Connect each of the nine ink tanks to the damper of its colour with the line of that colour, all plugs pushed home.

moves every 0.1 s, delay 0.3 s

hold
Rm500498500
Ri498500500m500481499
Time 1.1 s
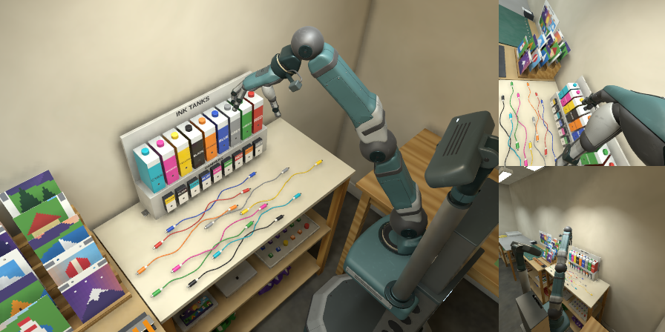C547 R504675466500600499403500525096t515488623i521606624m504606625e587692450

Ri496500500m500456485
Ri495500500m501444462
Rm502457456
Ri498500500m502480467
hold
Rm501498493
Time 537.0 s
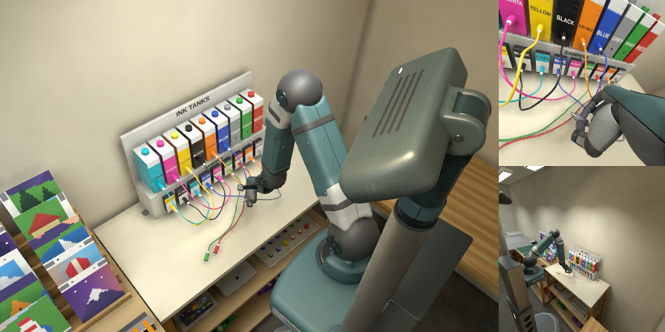C547 R499773464476595479492520598000t518537605i518559607m506545563e527633431

R509480517493514501500
R508483517493514501500
R508488518493514501500
R508493520493515501500
R507496522494515501500
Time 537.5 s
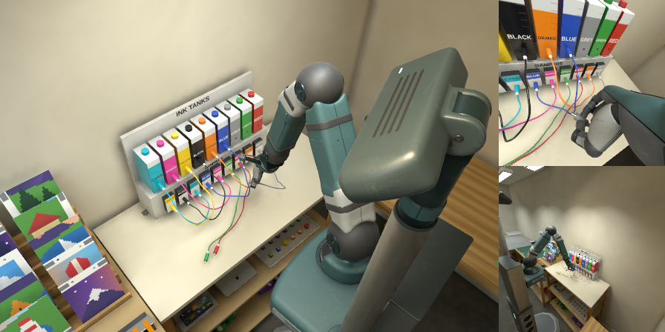C547 R503760473467591474517533593000t518537605i518559607m506545563e535624424

R505497523494514501500
R504497525494514501500
R504497527493514500500
R502498529493514500500
R499499530494514500500
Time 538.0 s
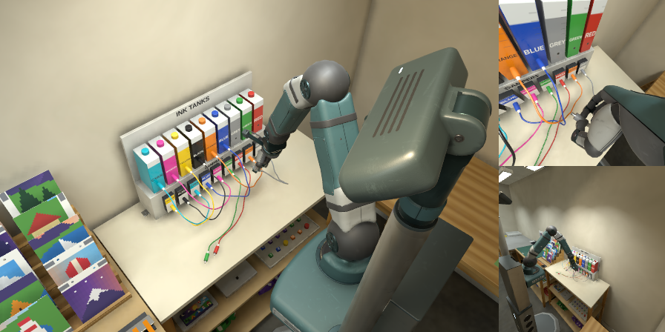C547 R506756484457586473540545579000t518537605i518559607m506545563e538625427

R493500531495511500500
R488502530496508500500
R486507526498505500500
R487511521499503500500
R489511515
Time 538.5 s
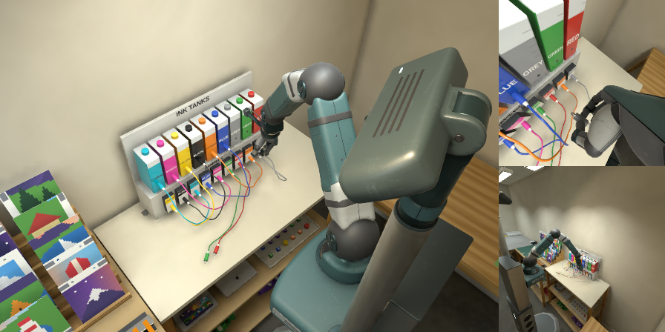C547 R505755500449582474558554561000t518537605i518559607m506545563e537632435

R492509510500500500500
R496505505
hold
hold
R496500506498503500500
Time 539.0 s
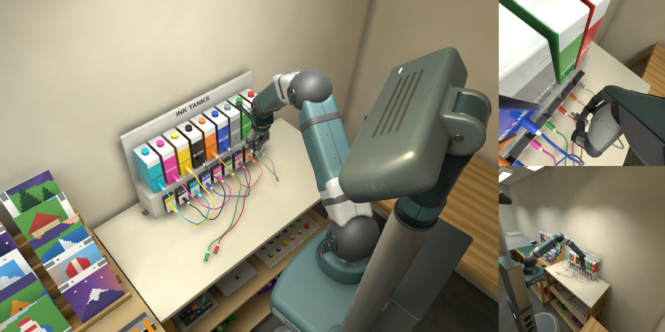C547 R499760510448582474561556556000t518537605i518559607m506545563e533642443

R491500512496505499500
R488501515497504499500
R487501515
R488501513500500500500
R490501510
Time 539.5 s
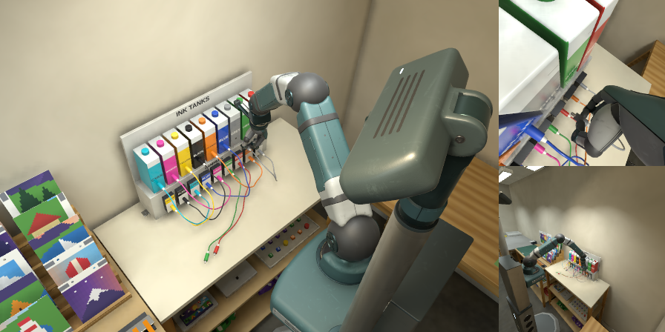C547 R497760513448581474563558552000t518537605i518559607m506545563e532645444

R493501508
R496499506
R497498503
R498498502
R499497502
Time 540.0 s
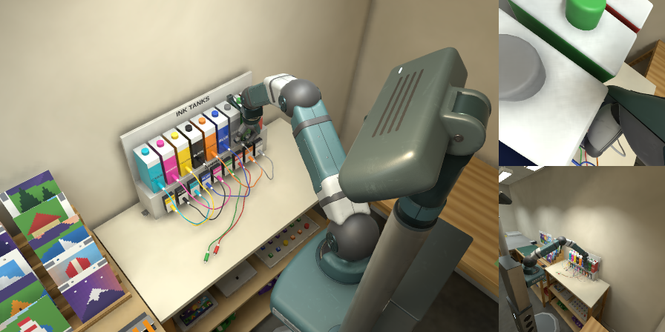C547 R491760520447581474564558550000t518537605i518559607m506545563e529652448

R499496501
R499496501
R499496501
hold
R500498501
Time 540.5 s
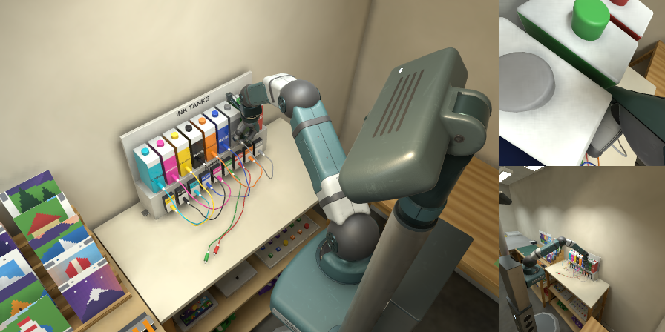C547 R490759520447581474564558550000t518537605i518559607m506545563e529652448

hold
hold
R499500501t501514492i503486492
R499501501t503521486i505480486m500500501
R498501501t503524483i505477483
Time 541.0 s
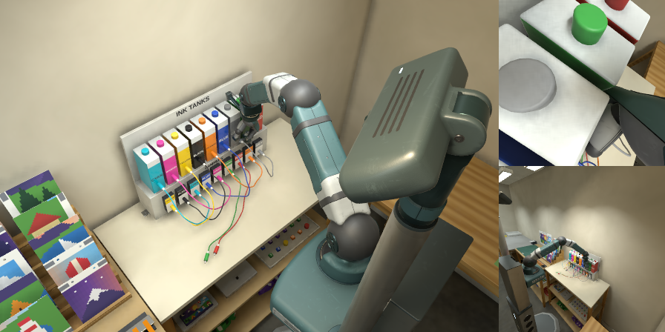C547 R490759521447581474564558550000t518537605i518559607m506545563e529652448

R498502501501501500500m500501500
R498502502504504502500m500500499
R498501503507507504500
R497500502507509505500
R496499502507509505500
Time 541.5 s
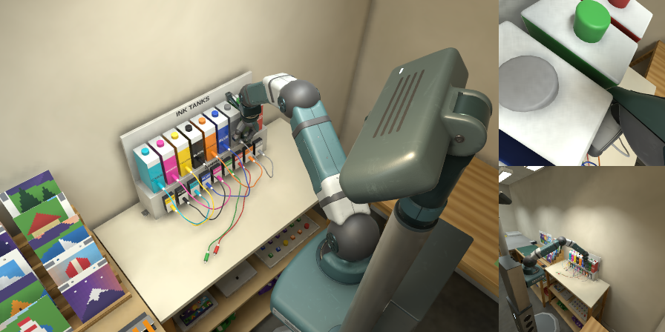C547 R490759521447581474564558550000t518538605i518559607m506545564e529652448

R496499504507508505500
R497498505506507505500
R497498504504505503500
hold
hold
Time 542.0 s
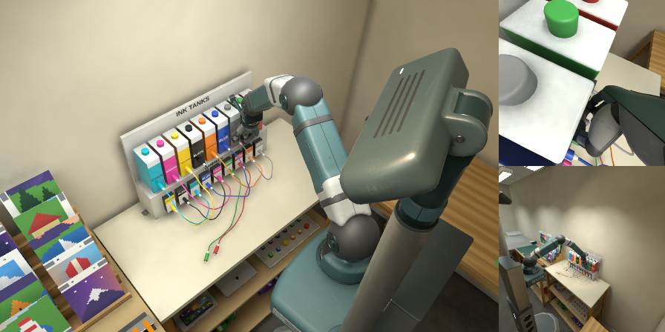C547 R489760521438578493567557547000t517539605i519559607m506545562e529647445

R498498504498496498500t505522484i505477484
R499499504495492496500t504519487i504480487
R500499504494491495500t504516489i504482489
R500500503494491495500t504515491i503484491
R501500501493491495500t504514491i503485491
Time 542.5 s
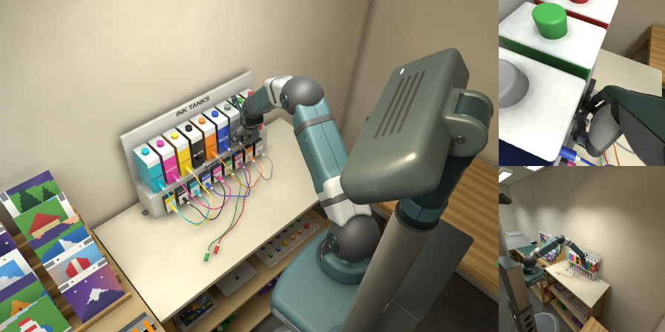C547 R488760521437577495567558546000t517539605i518559607m506545562e529647445

R502500500493491496500t503513492i503486492
R503500498
R504500495499498499500t502512493i502487493
R505500493
R507501493
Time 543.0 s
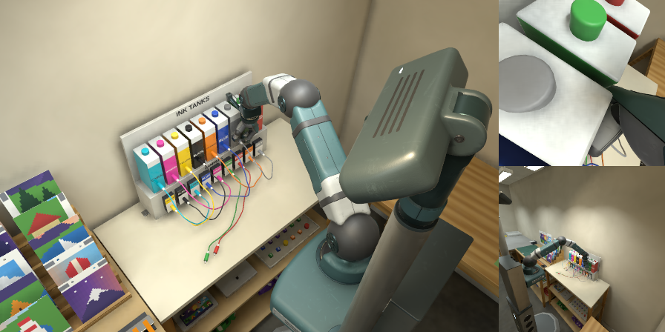C547 R490760521446581476564558550000t518538605i519559608m506545562e529652448

R506500494
R504500495t501511493i502488493
R502500497
Rt501511494
hold
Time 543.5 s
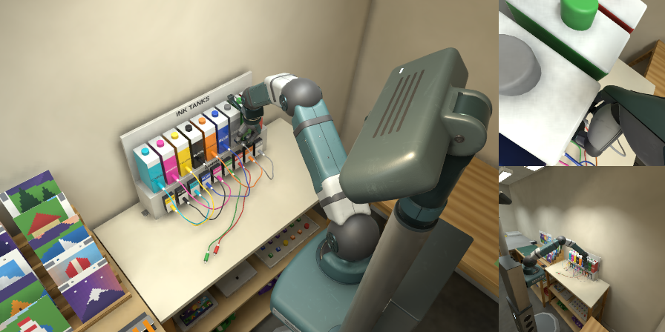C547 R492760518447581474564558551000t519538605i519559608m506545562e530650447

hold
R500503501506497502500
R499506502513495504500
R499504502516494505500
R499502501516494504500
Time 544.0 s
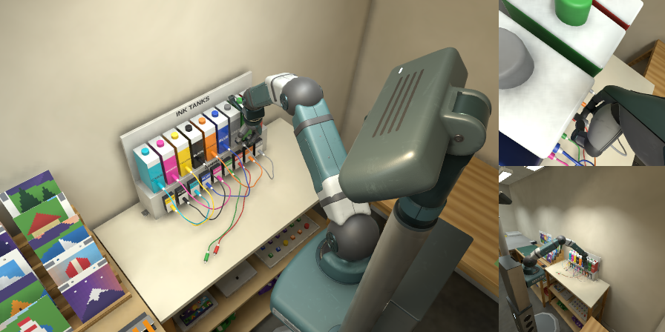C547 R493760518447581474564558551000t519538605i518559607m506545562e530649446

R500500499516494504500
R501498498515495504500
R500498500509497502500
R498500504
R496501506
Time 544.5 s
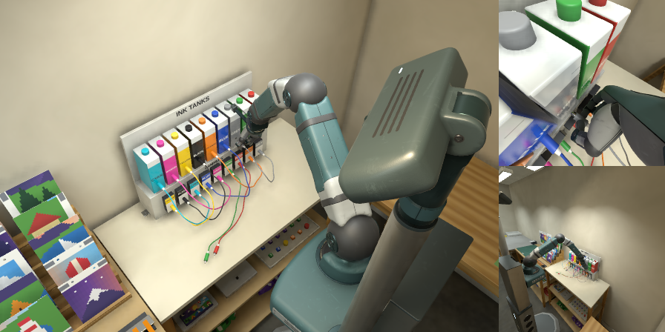C547 R492762519443582491553545572000t519538605i518559607m506545562e531644443

R496500505
R497498503
R499496501
R499495501
R499494501
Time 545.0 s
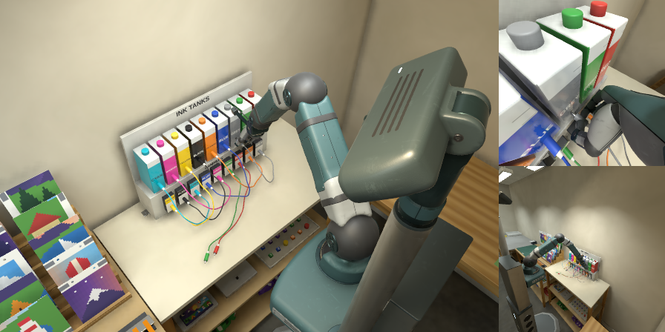C547 R491761521442581495550541577000t519538605i518559607m506545562e531644443

R499494501
R499494502501500500500
hold
R499499501
hold
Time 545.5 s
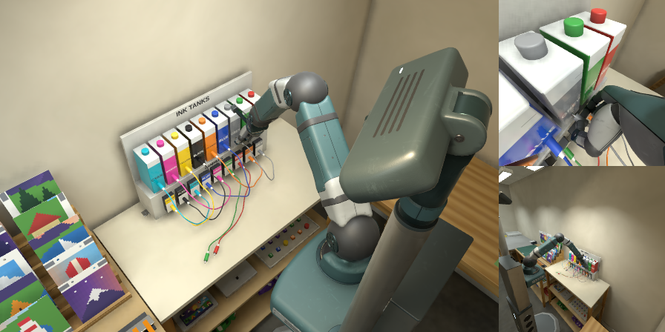C547 R490759521441581495550541576000t519537606i518559608m506545562e531642442

hold
hold
hold
R499501501
R499503501t502518488i504483489m500500501
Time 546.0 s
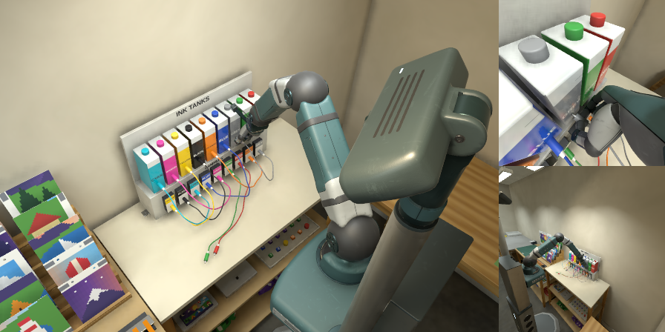C547 R490758521441581496550540577000t518537606i518559607m506545562e531642442

R498504501t503524483i505477484
R498504501t504524482i506477483
R498503503500501501500t504524482
R498503504499503501500m500500499
R497502504499503502500
